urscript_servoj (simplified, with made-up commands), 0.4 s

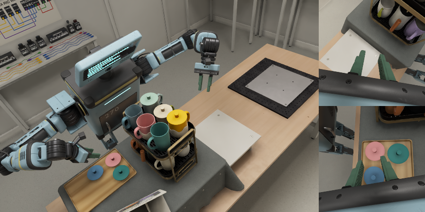R joints 111 85 -68 130 -49 84 -51, 309 -271 366, -11 56 -82, 98 18 0, 40. L joints 143 70 -97 102 -57 80 -29, 477 309 453, 24 -52 -82, -91 -42 0, 31. Torso joints 449. Base. Camera 1081 -349 1237, -61 38 -69, 65 74 -16
right: servoj([1.9299, 1.4773, -1.1933, 2.2616, -0.8552, 1.4746, -0.8891])
right: rq_move(162)
left: servoj([2.5012, 1.2135, -1.6890, 1.7716, -0.9887, 1.3893, -0.5127])
left: rq_move(183)
set_torso([0.449])
set_base([0.000, 0.000, 0.0000])

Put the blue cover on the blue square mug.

right: servoj([1.7961, 1.6316, -1.2745, 2.2724, -0.9253, 1.4072, -1.1200])
left: servoj([2.5008, 1.2131, -1.6894, 1.7707, -0.9891, 1.3895, -0.5132])
